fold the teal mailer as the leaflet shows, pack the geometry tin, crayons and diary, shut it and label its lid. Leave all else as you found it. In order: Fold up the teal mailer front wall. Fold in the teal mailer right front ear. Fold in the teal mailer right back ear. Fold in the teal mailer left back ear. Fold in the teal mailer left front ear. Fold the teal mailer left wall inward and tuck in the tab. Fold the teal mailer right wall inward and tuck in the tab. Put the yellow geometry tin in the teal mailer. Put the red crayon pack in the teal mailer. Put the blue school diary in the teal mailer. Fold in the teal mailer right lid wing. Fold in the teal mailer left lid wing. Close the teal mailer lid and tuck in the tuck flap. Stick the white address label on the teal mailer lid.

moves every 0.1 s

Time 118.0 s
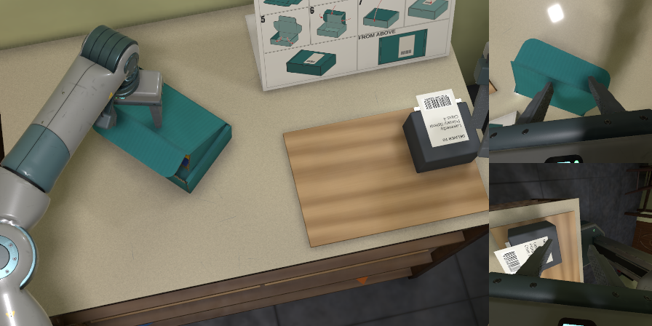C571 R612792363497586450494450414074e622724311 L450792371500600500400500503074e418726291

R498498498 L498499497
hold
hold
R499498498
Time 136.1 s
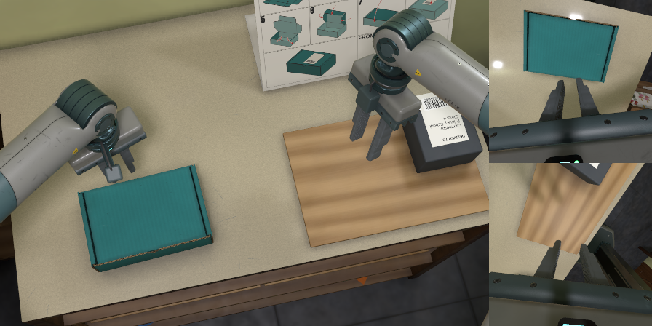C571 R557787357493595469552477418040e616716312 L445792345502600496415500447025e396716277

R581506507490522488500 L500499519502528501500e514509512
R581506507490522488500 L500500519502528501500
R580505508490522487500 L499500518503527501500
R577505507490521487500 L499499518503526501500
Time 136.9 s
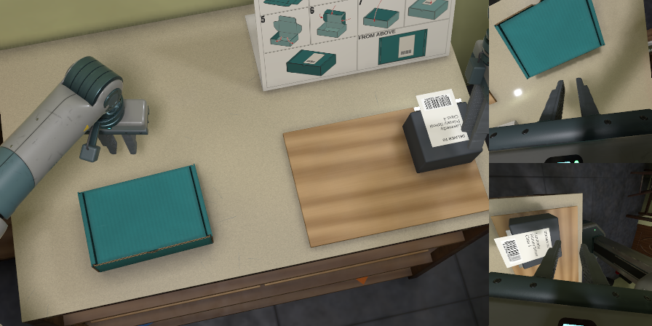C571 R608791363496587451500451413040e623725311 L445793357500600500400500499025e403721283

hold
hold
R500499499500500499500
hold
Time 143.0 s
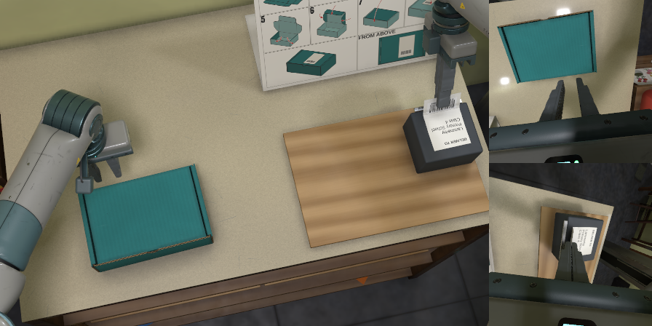C571 R600803386511587451519450416000e631728345 L439792345500600500404500473025e417721262

R501471490
R503459484e510480491
R498451483501497501500
R488448485501491502500
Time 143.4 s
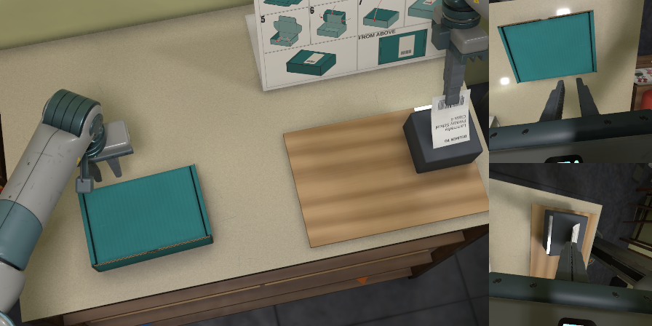C571 R600789382511587452522451416000e636722341 L439792345500600500404500473025e417721262

R473457486502483503500
R458474484503474505500
R448490481504468506500
R444498479504465507500
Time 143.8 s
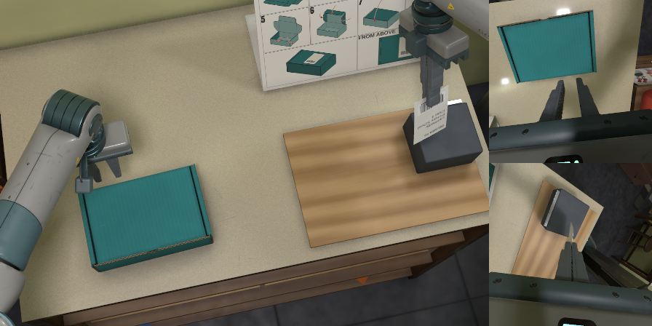C571 R585781377520590461550456425000e632715341 L439793345500600500404500473025e417721262

R443499477504464508500e473488505
R443500477504464508500
R443500477504464508500
R443501478504464508500
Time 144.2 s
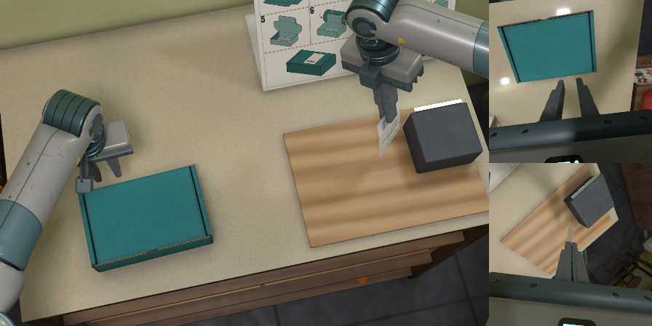C571 R565781369526594476581465453000e623711342 L439792345500600500404500473025e417721262

R443501478504464508500
R443501477505464508500
R443501477505464509500e468493503
R443501477505464508500
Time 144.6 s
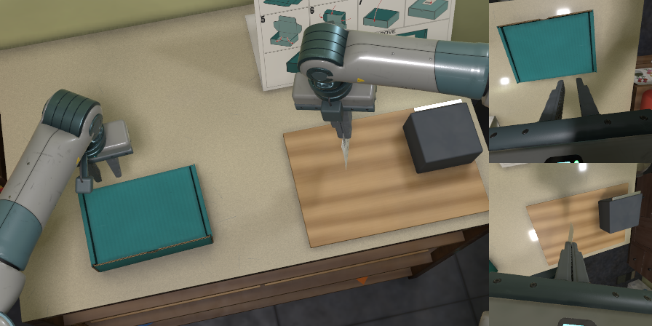C571 R545782361524597494597475492000e612708343 L439792345500600500404500473025e417721262

R443500478505464507500
R443500478506464504500
R444501478509465500500
R445501478512466496500
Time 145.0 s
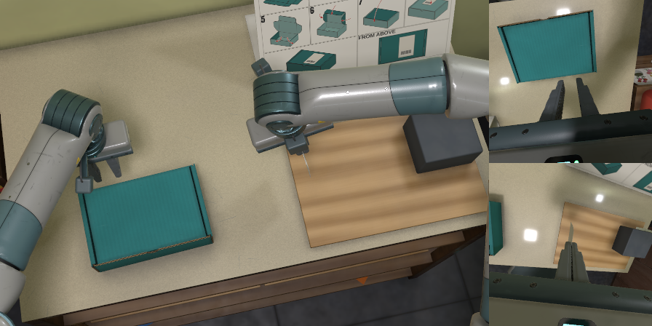C571 R528782355520598509593478528000e598705344 L439792345500600500404500473025e417721262

R445501478514466493500e435486491
R446500479515467491500
R447500479516467491500
R448500479516468491500
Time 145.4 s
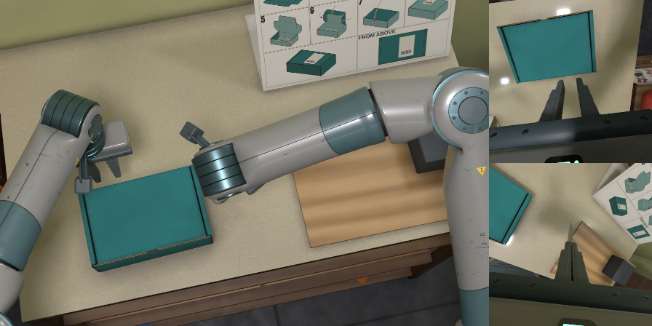C571 R508783347521591535572462557000e575700339 L439792344500600500404500473025e417721262

R447500480516468492500
R447501479516468491500
R447501479516467491500e446495474
R448501479516467491500e450496473
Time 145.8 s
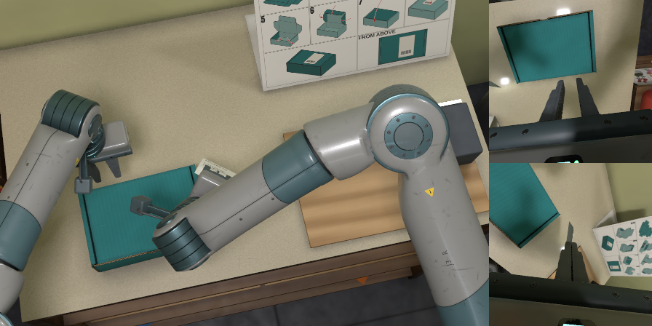C571 R487784339510579561537440571000e554698331 L439793344500600500404500473025e417721262

R448500480515467491500e455498473
R449501480515467491500e459501475
R450501481515468492500e463502476
R454502482514470493500e468503478
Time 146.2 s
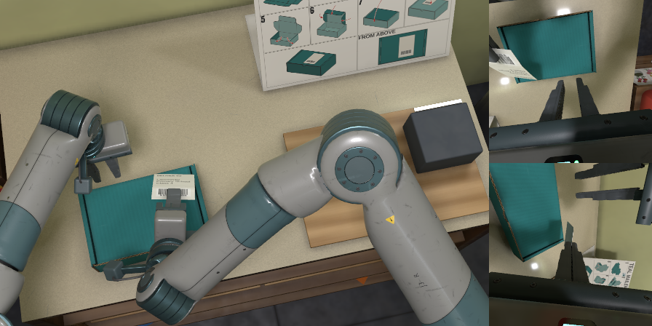C571 R471784333494567574505426567000e539697321 L439792344500600500404500473025e417721262

R462507485512476494500
R474514489508483496500
R485516493504490498500
R494511497502495499500
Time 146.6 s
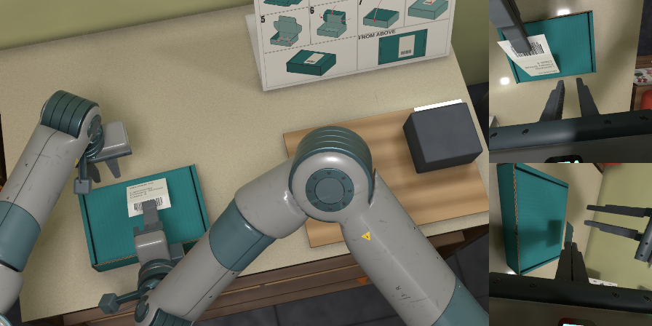C571 R460788329480559578485419557000e531699316 L439792344500600500404500473025e417721262

hold
hold
hold
hold
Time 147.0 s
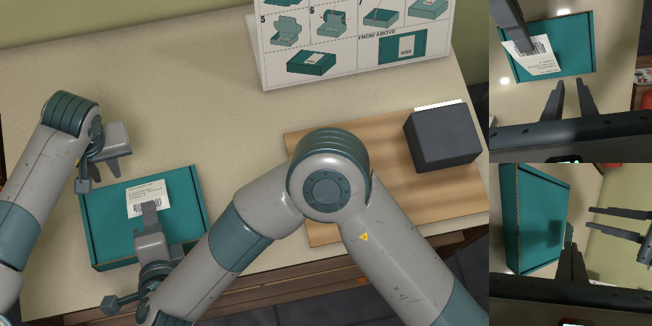C571 R459789329479559578484419556000e530700315 L439792344500600500404500473025e417721262

hold
R502499500
R503499501
hold
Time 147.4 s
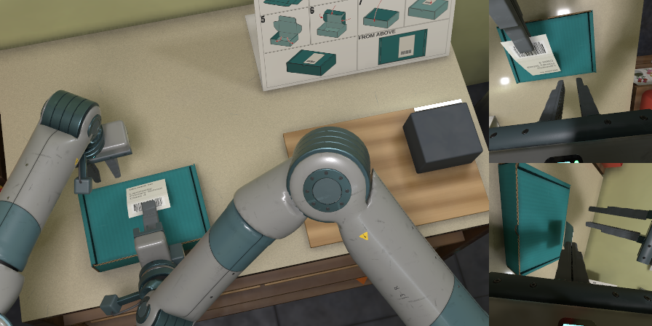C571 R459790329479559578484419556000e530700316 L439792344500600500404500473025e417721262

hold
hold
R502508501 L512503499
R502518501 L524507498
R504525497 L536511498
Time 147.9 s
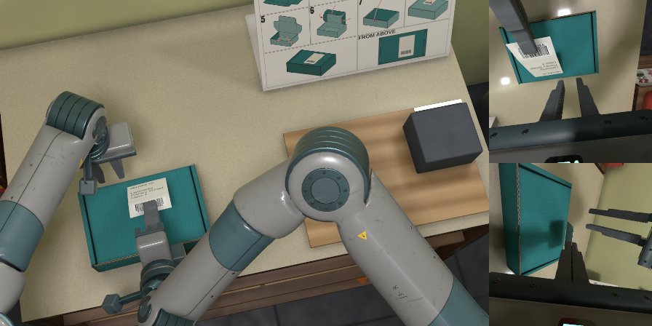C571 R460792329479559578484419556000e530702316 L442794344500600500404500473025e418721262

R505525490 L539515497
R505525486 L535522495
R504526486 L527529493
R504527489e490526505 L517533493
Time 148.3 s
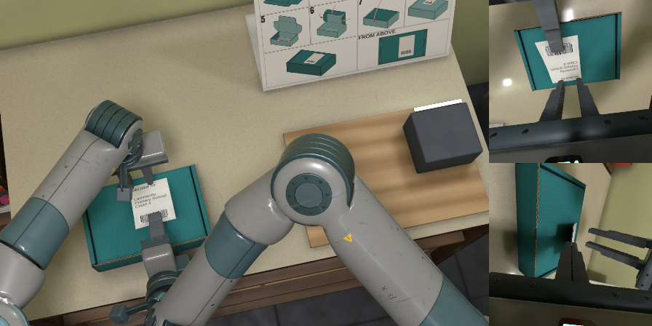C571 R461802326479559578484419556000e525708316 L454801343500600500404500473025e420724265

R503525492e494532511 L509532493
R503516495e498525511 L504525495
L502517497
R502501498 L502511498
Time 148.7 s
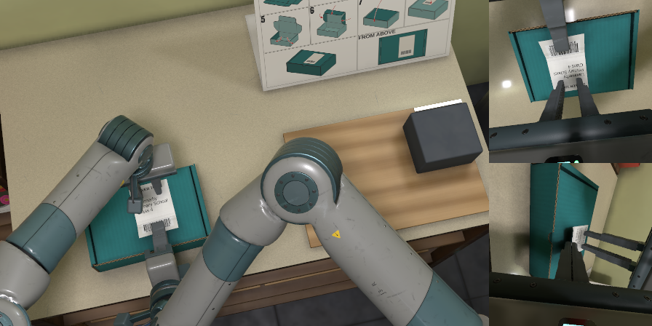C571 R461808324479559578484419556000e523717318 L456811342500600500404500473025e419728266

L501507499
L501505499
L501505500
hold
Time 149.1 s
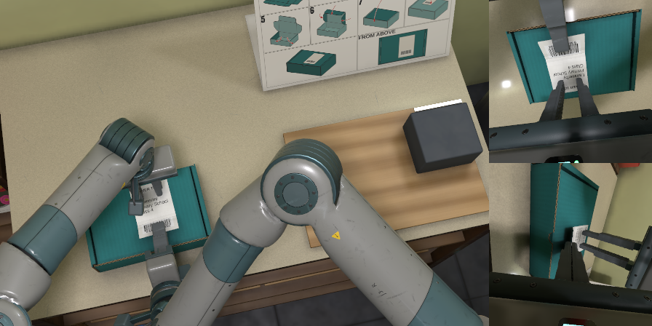C571 R462809324479558578484419556000e523717318 L456812341500600500404500473025e419729266

hold
hold
R501499500500500500500
hold
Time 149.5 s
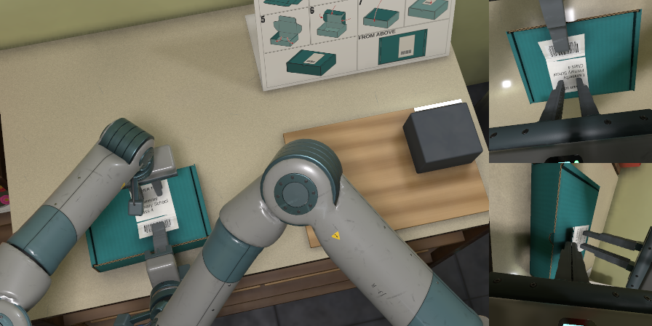C571 R462809324479559578484419556000e523717318 L456812341500600501404500473025e419729266

hold
hold
hold
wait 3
R501499500500500500515
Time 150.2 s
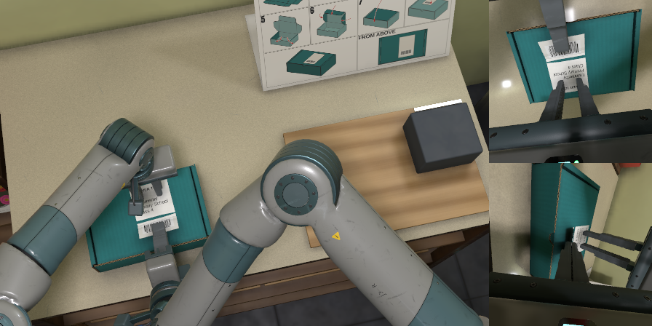C571 R462809324479559578484419556000e523717318 L456812341500600501404500473025e419729266

hold
hold
hold
hold
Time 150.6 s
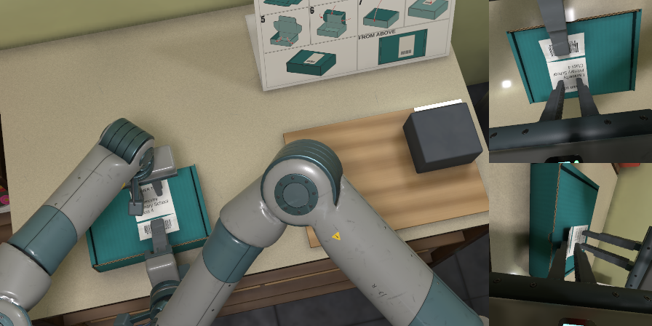C571 R461809324479558579484419556015e523717318 L456812341500600501404500473025e419729266

R503497493499500501500
R505491484
R508490473496500500500
R509494466494500499500
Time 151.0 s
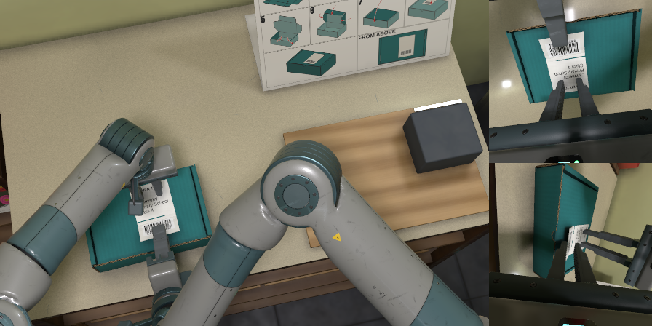C571 R463807319479559578484420557015e523716317 L456812341500600501404500473025e419729266

R509505467492500498500
R508516471493500498500
R506525481495500498500
R503529490
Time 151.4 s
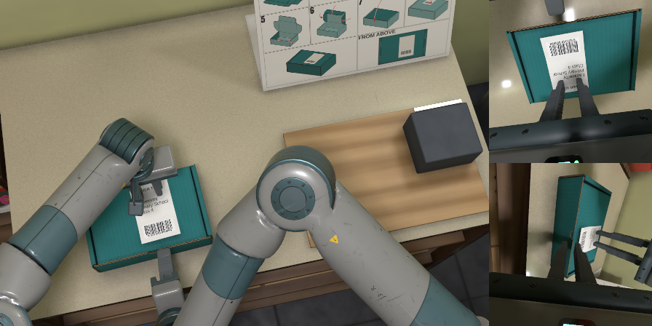C571 R465810310480566573483425563015e520719316 L456812341500600501404500473025e419729266

R501526499 L503505493
R499517506 L505505483
R499508508 L508506473
L510506466
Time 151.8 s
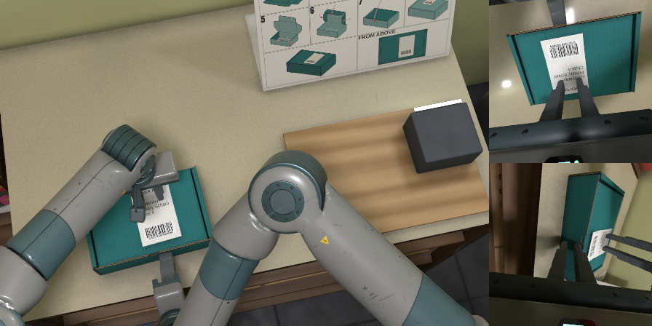C571 R465818310480567572482426564015e519724317 L457812338500600502404500473025e417728264

L510506464
L510506465
L510506466
L510506467
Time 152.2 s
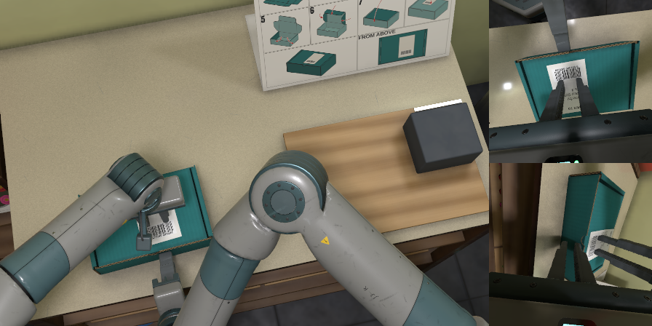C571 R465818310480567572482426564015e519724317 L459812328499600502404500473025e412727258

L507505475e494499493
L505505484
R503493499 L502495493
R505483495499499500500e505485499 L500480499
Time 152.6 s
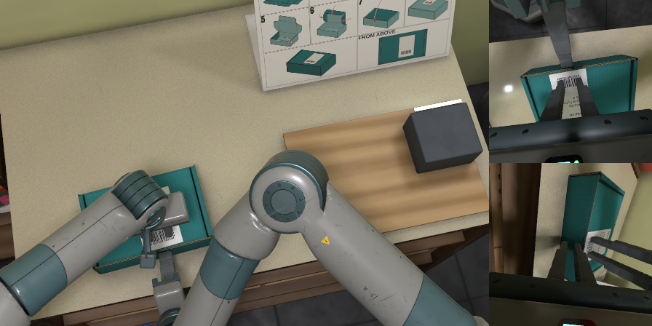C571 R465818310480567572482425564015e519724317 L462812321500600502404500474025e410725256

R513471498497498498500 L489467500499500499500
R523463506493496495500 L474460498500500497500
R532460516491494492500 L458466494501500495500
R536461523489493490500 L447475493501500494500
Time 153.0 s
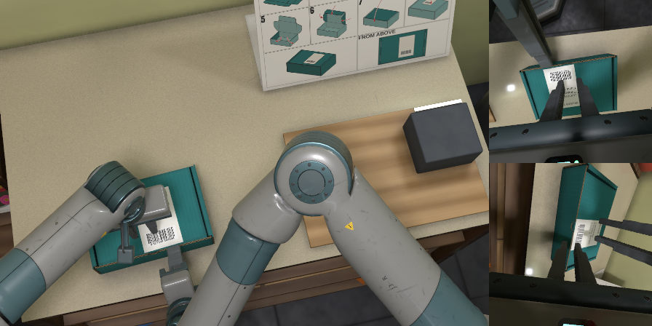C571 R471807312481572567475431568015e529713322 L454801320503600501404503474025e406722249

R538465526488492489500 L442481492501500494500e474504462
R539468528486491489500 L441483491502500494500e477505464
R541473530485490489500 L442483490502500495500e480505466
R543478531483489488500 L443484489502500495500e483506470
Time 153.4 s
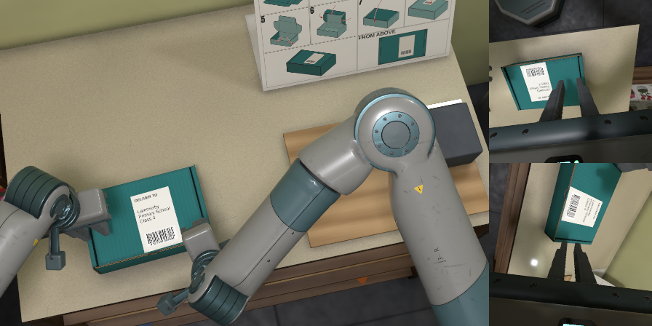C571 R485795322485584552459447574015e555703334 L433795317511599503404511474025e397723235

R540483530483489489500 L449485491501500495500
R535487526485490491500 L457488493501499496500
R524491518490493494500 L471492495
R514495509495496496500 L485495497500500499500
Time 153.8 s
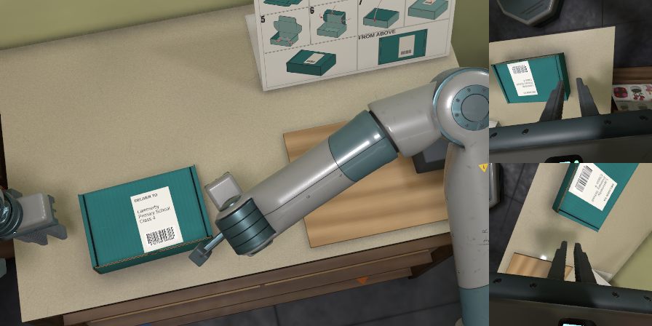C571 R497790331490593534445466576015e578704341 L417790315517599505405517474025e393725227

hold
hold
R501500499500500500500
hold
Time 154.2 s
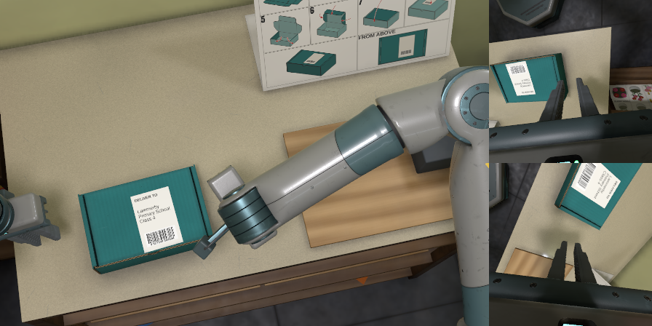C571 R498790332491594533443468576015e580704342 L415790314517598505405518474025e393725227

hold
hold
L503499500
R501500499
hold
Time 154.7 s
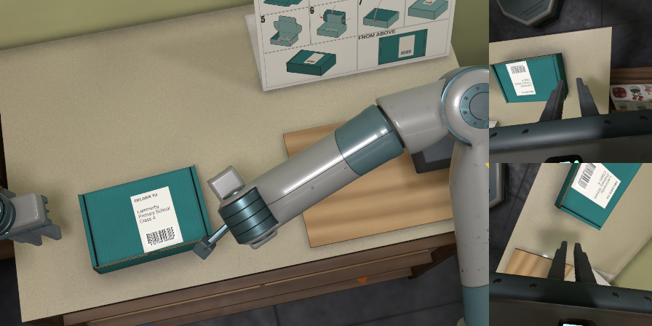C571 R498790332491594533443468576015e580704342 L415790314517598504405517474025e393725227

hold
hold
hold
hold
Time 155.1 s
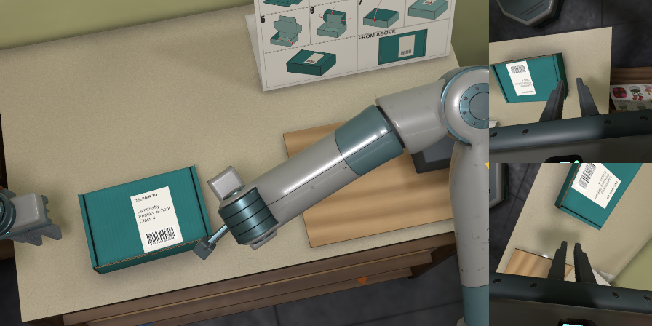C571 R498790332491594533443468576015e579704342 L415790314517598505405517474025e393725227

hold
hold
hold
hold
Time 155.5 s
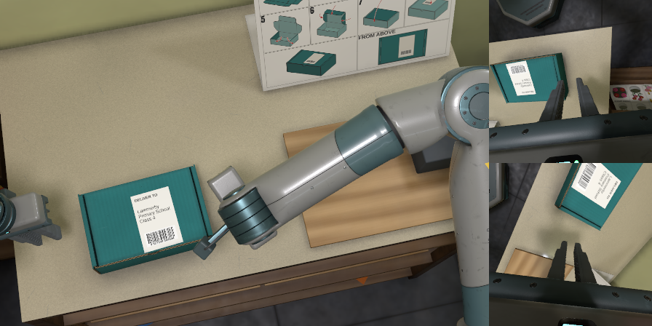C571 R498790332491594533443468576015e579704342 L416790314517598504405517474025e393725227

done
